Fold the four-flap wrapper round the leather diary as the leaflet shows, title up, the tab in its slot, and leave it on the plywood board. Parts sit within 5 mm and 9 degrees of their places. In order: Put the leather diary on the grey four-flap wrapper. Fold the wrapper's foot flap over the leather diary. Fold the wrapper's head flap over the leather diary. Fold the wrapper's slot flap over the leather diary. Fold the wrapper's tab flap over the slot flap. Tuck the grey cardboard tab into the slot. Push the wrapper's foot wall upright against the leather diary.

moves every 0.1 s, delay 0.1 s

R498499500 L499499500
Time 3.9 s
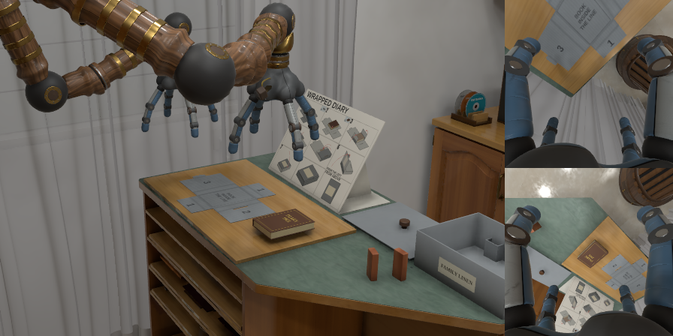C521 R514638666500600500455500589195t500390679i609500679m500609679r391500679e477574568 L447662776500600500545500411195t500610679i610500679m500390679r390500679e364624721

hold
R499499500 L498500500
L498500501501500499500
L499500502502499499500
L499501502503499499500
L500502503504499499500
L500501503504498499500
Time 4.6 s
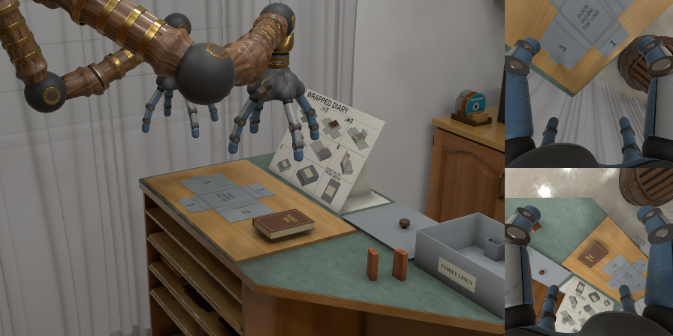C521 R514638666499600500455500589195t500390679i609500679m500609679r391500679e478574568 L447662777501600503546502411195t500610679i610500679m500390679r390500679e363624720

L500501504505498498500
L500501505506498497500
L500501504507498497500
L501500504508498497500
L502500504508498497500
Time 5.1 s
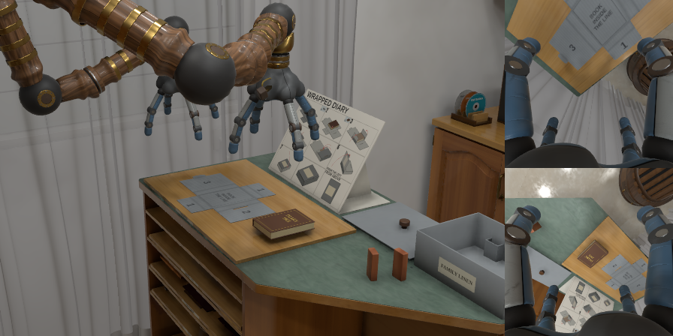C521 R514638666499600500455500589195t500390679i609500679m500609679r391500679e478574568 L448663779504599513549509414195t500610679i610500679m500390679r390500679e360626718

L502499505509498496500e491502499
L502499504509498495500
L502498504509498495500
L504496503510498494500
L504494502511499493500
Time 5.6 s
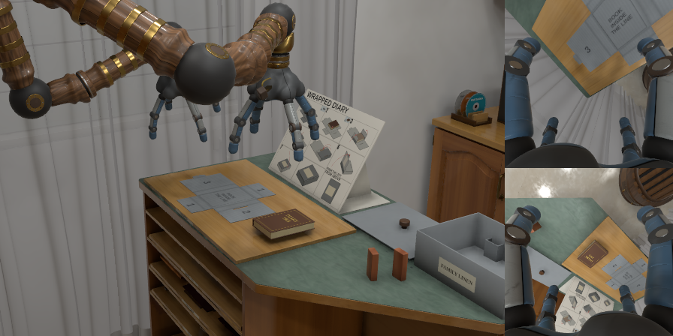C521 R514638666499600500455500589195t500390679i609500679m500609679r391500679e478574568 L451663782510595529554519418195t500610679i610500679m500390679r390500679e354627716

L505493501511499492500
L506491500511499492500
L506489498512500491500
L507487496512500490500
L508484493512501489500
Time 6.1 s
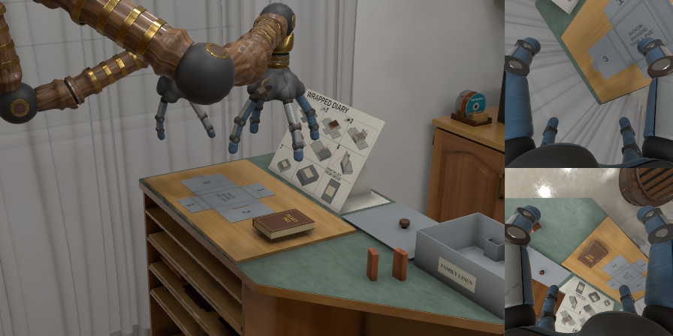C521 R514638666499600500455500589195t500390679i609500679m500609679r391500679e478574568 L455658783523584549559528424195t500610679i610500679m500390679r390500679e346629710

L509481490512502488500
L509480487511502487500
L509477483511503487500
L510473479511504486500e482501486
L510471476510505485500e482501483
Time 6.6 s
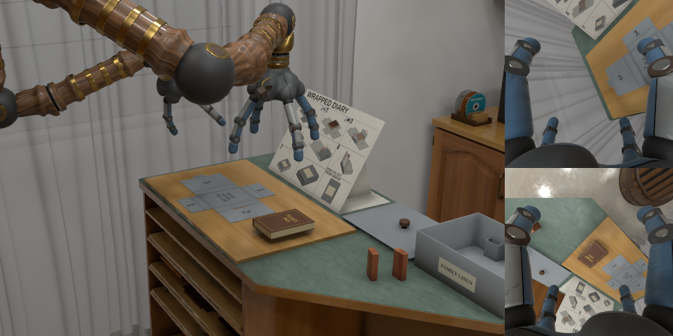C521 R514638666499600500455500589195t500390679i609500679m500609679r391500679e478574568 L461647777542565564564529429195t500610679i610500679m500390679r390500679e335630705

L511467471510506483500e480500482
L511468468510508485500e481499485
L511471469510510487500e483499487
L512476472512512490500
L513484477514513495500
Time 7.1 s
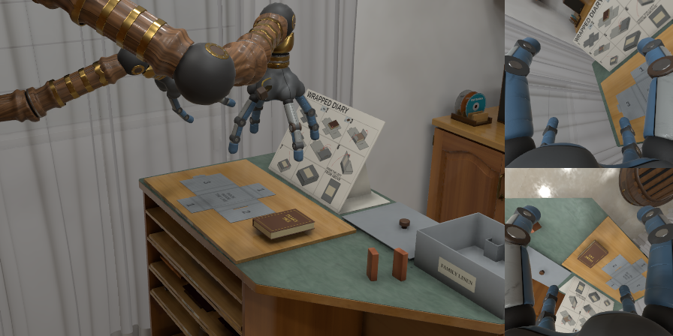C521 R514638666499600500455499589195t500390679i609500679m500609679r391500679e478574568 L469629762564539566561525425195t500610679i610500679m500390679r390500679e325630696

L516494483517515500500
L517505491520515505500
L516511499521514507500
L514514503520513508500
L512516505519511508500
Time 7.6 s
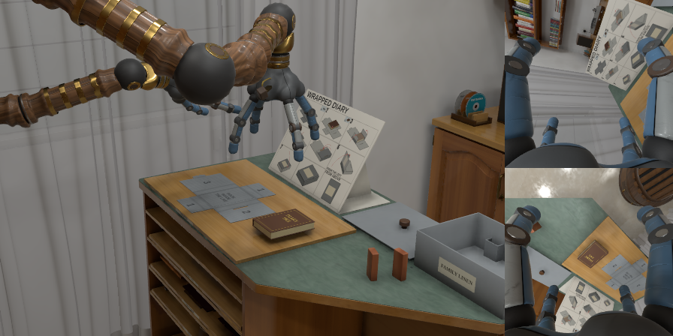C521 R514639666499600500455500589195t500390679i609500679m500609679r391500679e478574568 L479627753580521556539552424195t500610679i610500679m500390679r390500679e321630695

L511516505519511508500
L511516505520511507500
L509516506520510507500
L508516506521510506500
L507514506521509505500
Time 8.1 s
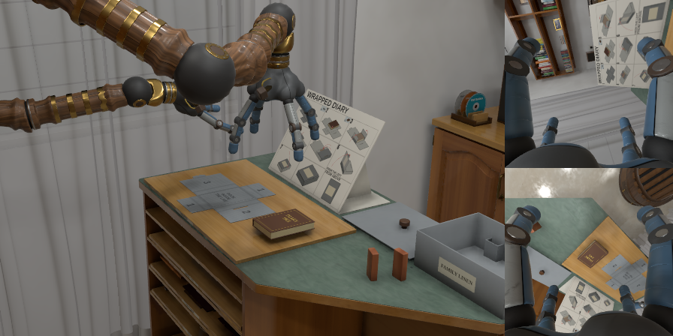C521 R514638666500600500455500589195t500390679i609500679m500609679r391500679e478574568 L486636755588514546515582445195t500610679i610500679m500390679r390500679e323630698

L506514506521508505500
L505514506521508505500
L504513505521508504500
L503510505522507503500
L502508505523506502500
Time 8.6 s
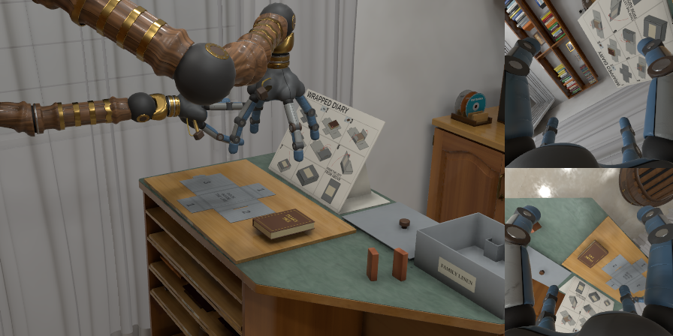C521 R514638666500600500455500589195t500390679i609500679m500609679r391500679e478574568 L491643758594506535501598482195t500610679i610500679m500390679r390500679e325631702

L501507504523505501500
L501507503523504501500e510500504
L501505502524504501500e509500507
L501503500524504500500e510500506
L499503502524503499500
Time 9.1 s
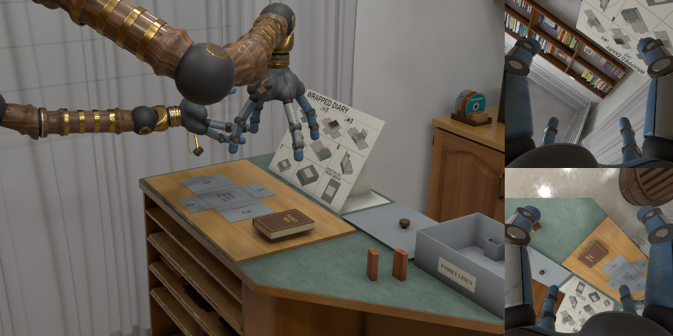C521 R514638666500600500455500589195t500390679i609500679m500609679r391500679e478574568 L493647760596494526498596528195t500610679i610500679m500390679r390500679e329631704

L498502501525502498500
L498500500525501498500
L500498497525501497500
L502495493526501496500
L504492488528501496500
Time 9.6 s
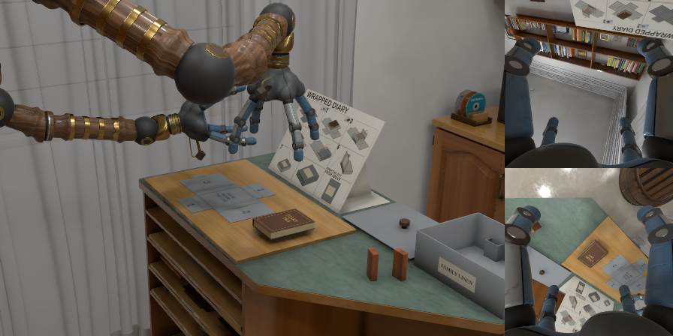C521 R514638666500600500455500589195t500390679i609500679m500609679r391500679e478574568 L493647759597480516503571570195t500610679i610500679m500390679r390500679e333631706

L507489483530502495500
L509487478531503494500
L510485474532503492500
L510484471532503491500
L509485471532504490500
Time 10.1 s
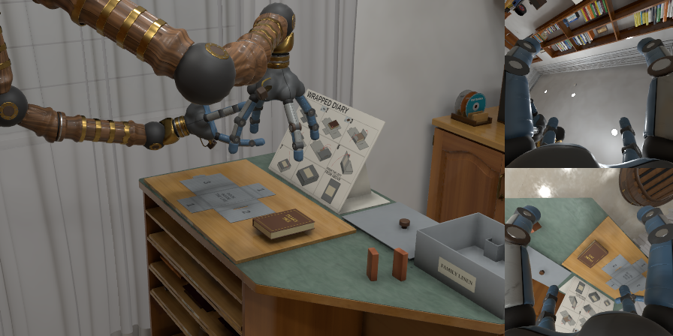C521 R514638666500600500455500589195t500390679i609500679m500609679r391500679e478574568 L497640748594466496511519598195t500610679i610500679m500390679r390500679e342630709

L507487471533504489500
L504489472532504488500
L502492473531504488500
L499494475530505487500e521494514
L496496476529505486500e521493517
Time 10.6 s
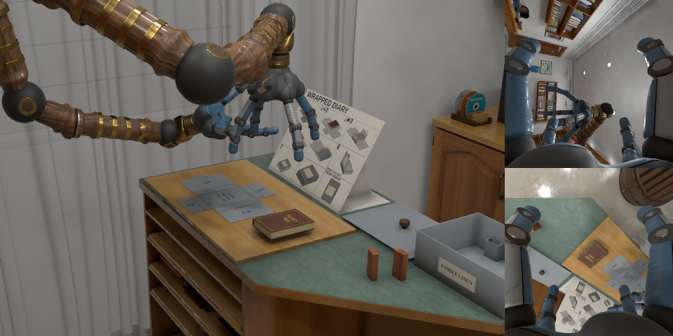C521 R514639666499600500455500589195t500390679i609500679m500609679r391500679e478574568 L501634730584458466513455588195t500610679i610500679m500390679r390500679e352628712

L494498479528505485500e521493516
L492499479528507484500e522492517
L491498479529509483500e524490521
L493496479529513485500e525488524
L498492481525515491500e524487526
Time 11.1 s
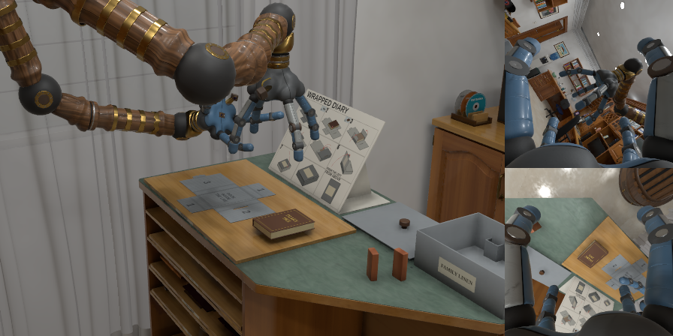C521 R514638666500600500455500589195t500390679i609500679m500609679r391500679e478574568 L498633716566462435499413550195t500610679i610500679m500390679r390500679e361625720

L502489485520515499500e521487525
L504487489518513504500e518487524
L505489492517511507500e516488524
L503492495516509508500e514488523
L501495497516507507500e512488523
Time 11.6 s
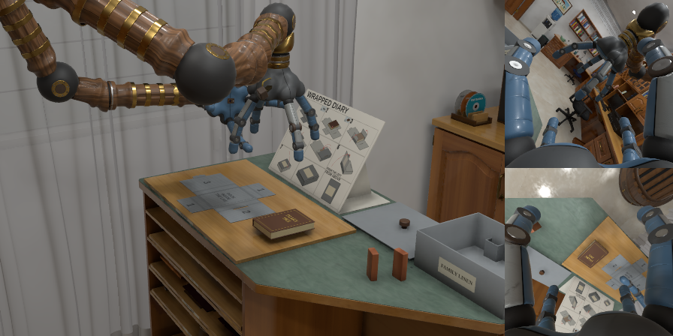C521 R514639666499600500455500589195t500390679i609500679m500609679r391500679e478574568 L499630707545491411505401512195t500610679i610500679m500390679r390500679e370619732

L500497500516506507500e511487523
L499500503516505508500
L497502505516504508500e508488522
L496504507516503507500e505488523
L495505510516502507500e505487522
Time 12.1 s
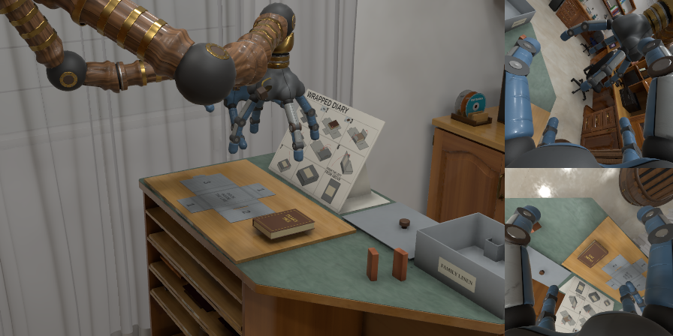C521 R514639666499600500455500589195t500390679i609500679m500609679r391500679e478574568 L499631707534525409520404481195t500610679i610500679m500390679r390500679e373614743

L494506511516501507500e504488521
L494507512515500506500e503488520
L493507514514500506500e503488519
L492508515514500506500e503488519
L492508516514499505500e502489518
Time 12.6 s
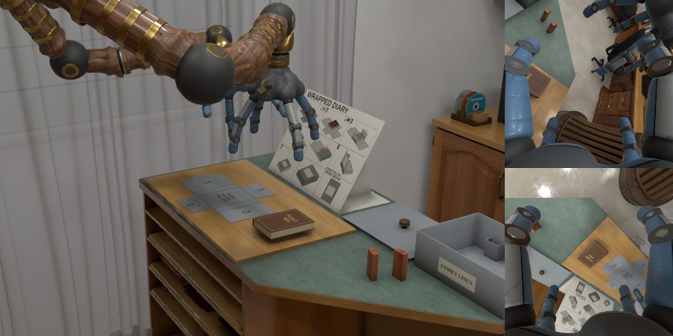C521 R514638666499600500455500589195t500390679i609500679m500609679r391500679e477574568 L496636714528554421531417454195t500610679i610500679m500390679r390500679e373609753

L492508516513498505500e501489517
L491507516512498505500e501489517
L491507516512498505500e501490516
L491507517512498504500e500490515
L491507516511498503500e500490513
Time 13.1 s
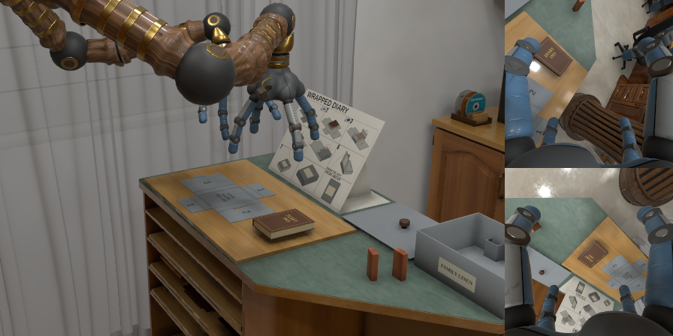C521 R514639666499600500455500589195t500390679i609500679m500609679r391500679e477574568 L492642724524574438540434437195t500610679i610500679m500390679r390500679e371605762

L491506516510498503500e500491513
L490506515509498503500e500491512
L491506515508498503500e500491511
L492505514508498503500e501492510
L492505513508498503500e500493509
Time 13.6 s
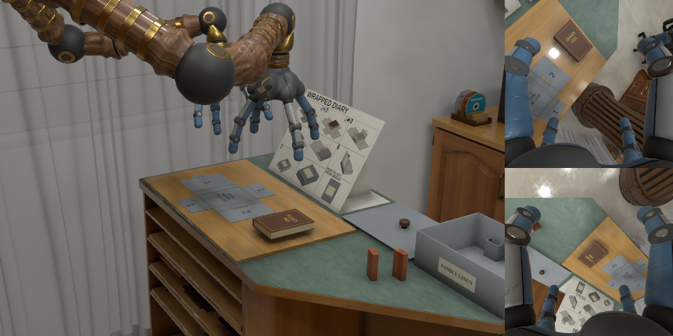C521 R514638666500600500455500589195t500390679i609500679m500609679r391500679e477574568 L488646733522586454547449428195t500610679i610500679m500390679r390500679e368601768

L492503511507498502500e500493509
L493503511506498501500e499493508
L493503509505499501500e500494506
L493502508504499502500e501495505
L494502507504499501500e502496505
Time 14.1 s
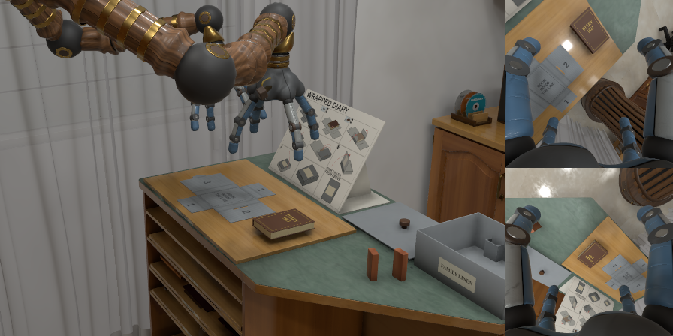C521 R514638666500600500455500589195t500390679i609500679m500609679r391500679e477574568 L484649740521592465551460424195t500610679i610500679m500390679r390500679e366599773

L496501507504499501500e502495505
L496501505503499501500e502496503
L496501503e502497502
L497500501501500500500
L498499501
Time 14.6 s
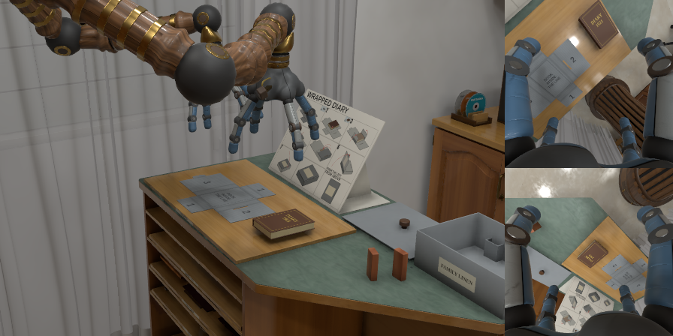C521 R514638666499600500455500589195t500390679i609500679m500609679r391500679e478574568 L482650744519594471553465423195t500610679i610500679m500390679r390500679e365598775

hold
hold
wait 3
L497499499
hold
hold
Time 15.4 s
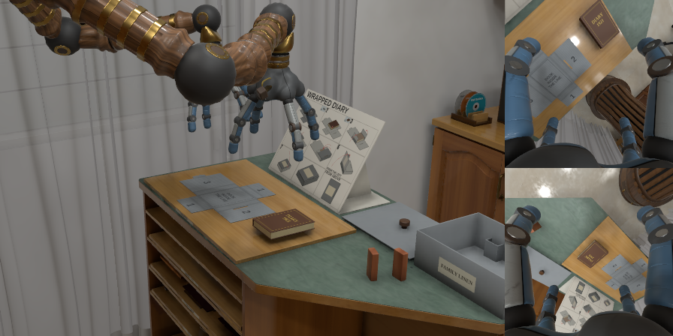C521 R514638666499600500455500589195t500390679i609500679m500609679r391500679e478574568 L482650744519594472553466422195t500610679i610500679m500390679r390500679e365598775

hold
B500499502
B503496510
B506491522
B509485535
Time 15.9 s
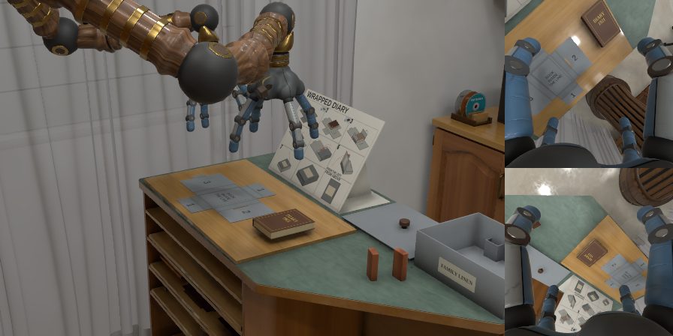C521 R514638669500600500453500588195t500390679i609500679m500609679r391500679e479574569 L481650746520594472555466424195t500610679i610500679m500390679r390500679e364598775

B513480546
B516476556
B518474563
B519472569
B520470573
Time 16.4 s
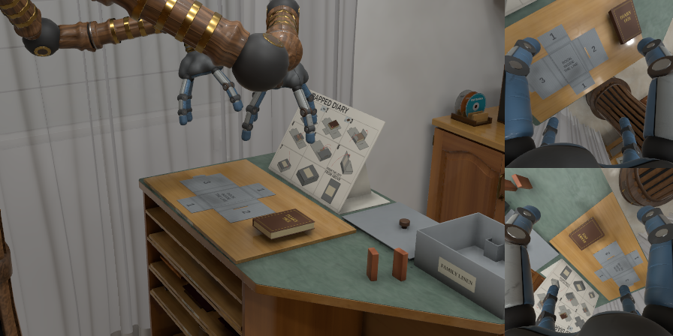C521 R518639698499600500436499577195t500390679i609500679m500609679r391500679e502574591 L470650766525594477569466436195t500610679i610500679m500390679r390500679e350598771

B521470574
B521471572
B519472567
B517475561
B515478553
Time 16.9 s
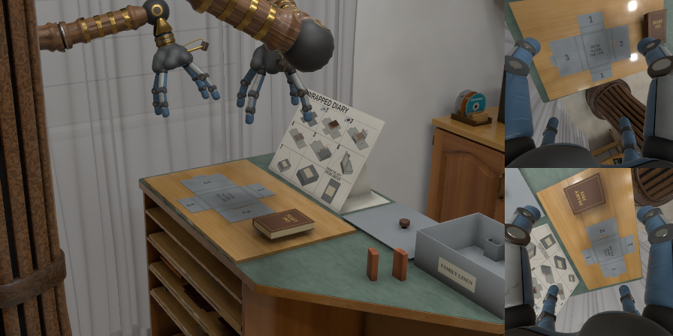C521 R514639736499600500418500557195t500390679i609500679m500609679r391500679e528574629 L449650789531594484584466458195t500610679i610500679m500390679r390500679e332598761

B511482543
B508487532
B505493519
hold
hold
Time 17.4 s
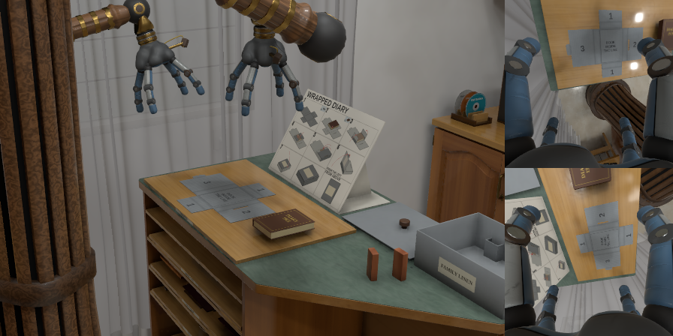C521 R508639753499600500411500546195t500390679i609500679m500609679r391500679e536574652 L437650797532594488588466469195t500610679i610500679m500390679r390500679e324598753

hold
hold
hold
hold
R500501499 L499501499
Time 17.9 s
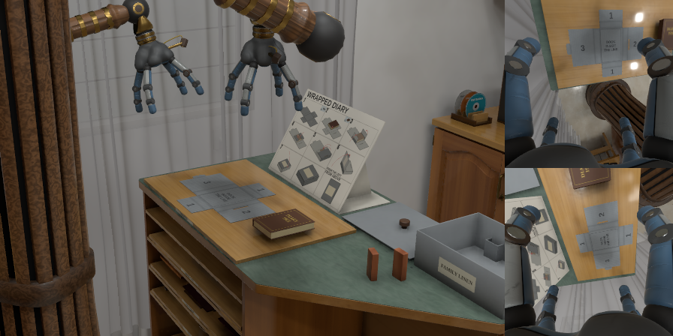C521 R508638753500600500411500546195t500390679i609500679m500609679r391500679e536574652 L437650797532594488588466468195t500610679i610500679m500390679r390500679e324598753

R499506499e499506503 L499506499e503505502
R498512498e499513504 L499512499e503512502
R498517499e499518504 L499517499e503517502
R499521499e499520503 L499521499e502519501
R500525499e498522503 L499525499e503520501
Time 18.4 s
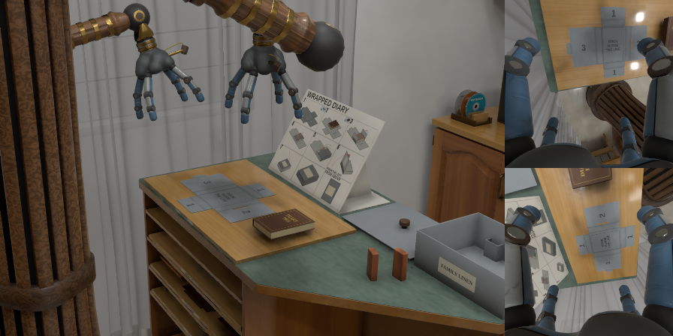C521 R508645753499600500411500546195t500390679i609500679m500609679r391500679e536579652 L437657797532594488588466468195t500610679i610500679m500390679r390500679e324603753

R500522499e498521503 L499522499e503519501
R499519499e499519503 L499519499e502518502
R498518499e499519504 L499518499e502518502
R498517499e499519504 L499518499e503518503
R499518499e499519504 L499518499e503518502
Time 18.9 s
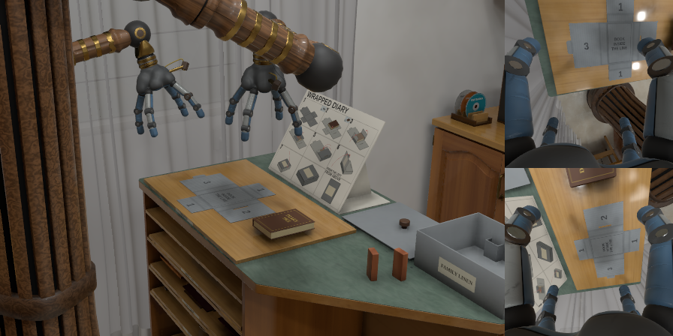C521 R508658753499600500411500546195t500390679i609500679m500609679r391500679e536591652 L437669797532594488588466468195t500610679i610500679m500390679r390500679e324615753

R500519499e499519503 L499519499e503518502
R499518499e499519503 L499518499e503518502
R499518499e499519503 L499517499e502518503
R499519499e499520503 L500519499e503518502
R499518499e499519503 L499519499e503518502
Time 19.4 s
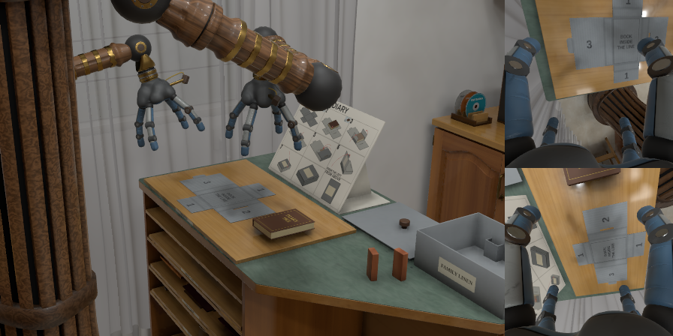C521 R508668753499600500411500546195t500390679i609500679m500609679r391500679e536602652 L437680797532594488588466468195t500610679i610500679m500390679r390500679e324625753

R499519499e499519503 L499519499e502518502
R499519499e499519504 L499518499e502518502
R499518499e499519503 L499518499e503518502
R499514499e500517504 L499515499e503517503
R499509499e501513504 L499510499e502514504
